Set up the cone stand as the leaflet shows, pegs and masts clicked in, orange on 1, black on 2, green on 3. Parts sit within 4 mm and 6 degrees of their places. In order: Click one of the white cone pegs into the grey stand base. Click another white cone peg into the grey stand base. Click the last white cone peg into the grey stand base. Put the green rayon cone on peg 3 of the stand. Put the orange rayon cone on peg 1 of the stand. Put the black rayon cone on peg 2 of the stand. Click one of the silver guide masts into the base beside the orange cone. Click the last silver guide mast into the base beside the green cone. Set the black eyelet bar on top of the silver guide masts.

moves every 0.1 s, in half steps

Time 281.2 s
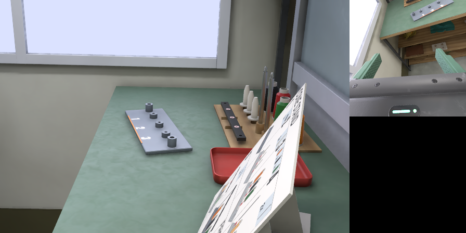C519 R336543569588545515504526403110e321458502

R502500499
B502497495
B506490481
B511481464
B516472450
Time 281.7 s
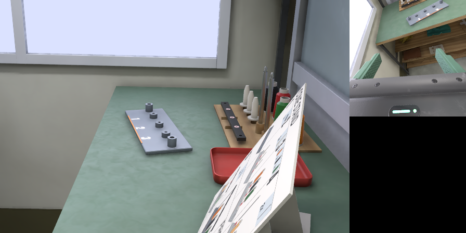C519 R348543567589545508496526403110e327458501

B518467441
B519466437
B518468440
B515473449
B511480463
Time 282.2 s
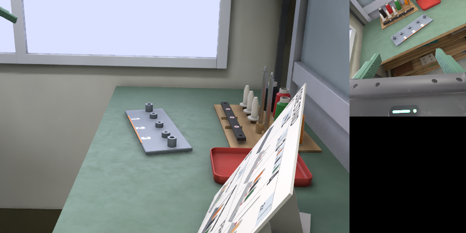C519 R385543555589545489476526406110e349458495

B506490481
B504495490
B509493482
B517485465
B524478450
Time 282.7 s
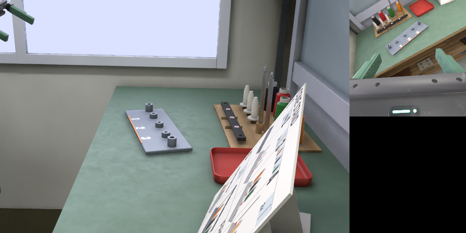C519 R399543549587545481467526409110e358458493

B528474441
B529473438
B527474441
B523478450
B516485465
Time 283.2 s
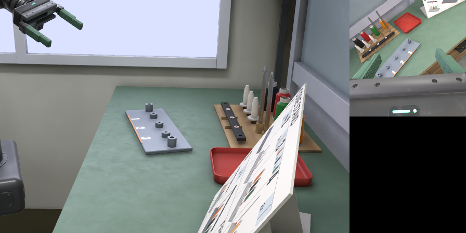C519 R432543532581545463448525418110e380458486

B508493483
hold
hold
hold
hold
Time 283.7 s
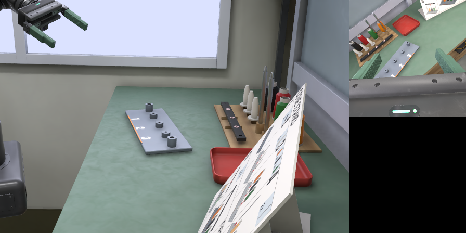C519 R434543531581545461447526419110e383458484

R541512508499496502486
R579524518497490505469
R597532522495488505500
R603534522495486505460
R606534524495486505465
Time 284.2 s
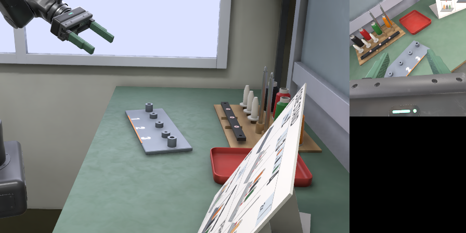C519 R457550536582547467453520414065e386459494

R606532524496486507470
R606532524496486507500
R606532524497486505490
R606534525497484505500
R604534524495484505500
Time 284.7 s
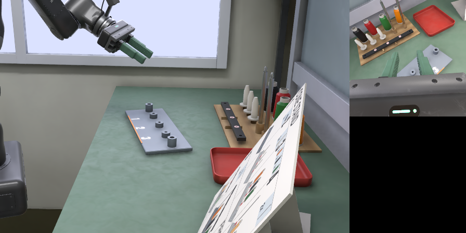C519 R486560543582551475463513408036e399462508

R604532524495486505500
R606532524497486505500
R606532524497486505500
R606532524495486505500
R604532524495486505500
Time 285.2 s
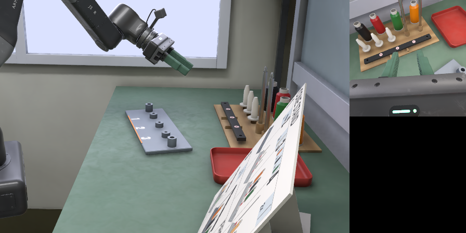C519 R515569549581555482474507404036e419470517

R603532522497486505500
R603532522498486507500
R604532524496486507500
R604532524495486505500
R601530523497486505500
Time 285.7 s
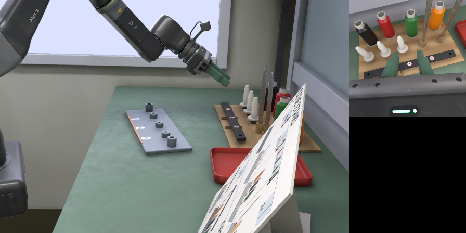C519 R544579556579560490486502401036e439483523

R593526521497486505500
R579522518497488503500
R546512510
hold
hold
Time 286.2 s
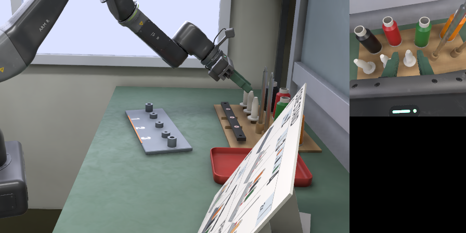C519 R557583559578562494492500400036e449492526

hold
hold
hold
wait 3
R517528495
R538560494
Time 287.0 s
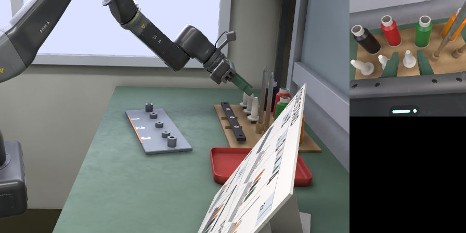C519 R560588559578562494492500400036e451494526

R546576494
R540572495
R528554495
R515534496
R506514498
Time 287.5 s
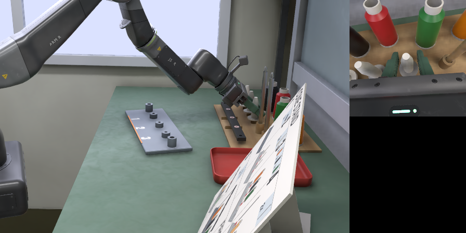C519 R569603558579562494492500400036e462508527

hold
hold
R498498499500500500464
hold
hold
hold
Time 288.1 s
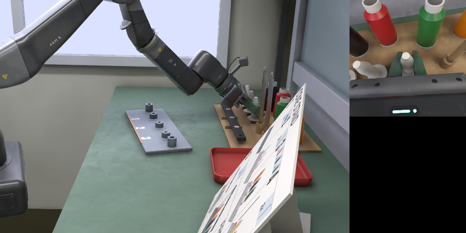C519 R569603558579562494492500400018e463508528

hold
hold
R499476498
R493454498
R460452496
R426464493
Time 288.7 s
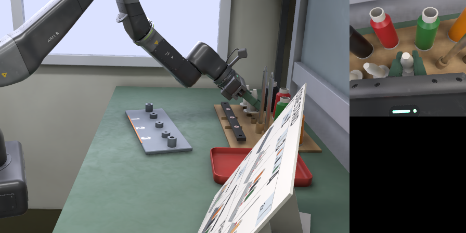C519 R566596558579562494492500400018e459502527

R407472484
R400480475
R398486467
R397490463
R398494459
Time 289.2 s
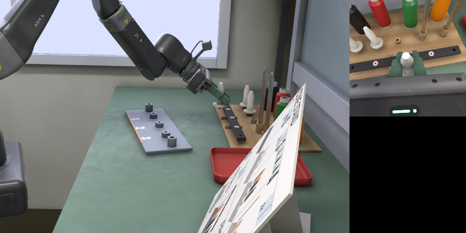C519 R539591551579561494492500400018e445486520

R399496456
R399498455
R400498452
R400500452
R402500452
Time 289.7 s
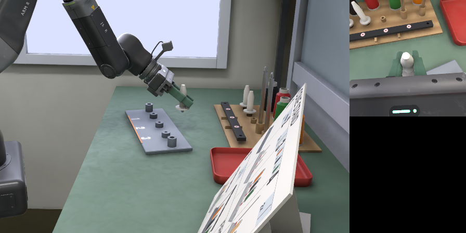C519 R511590539579561494492500400018e433475513

R402502452
R404502449
R413502453
R425504460
R456502476
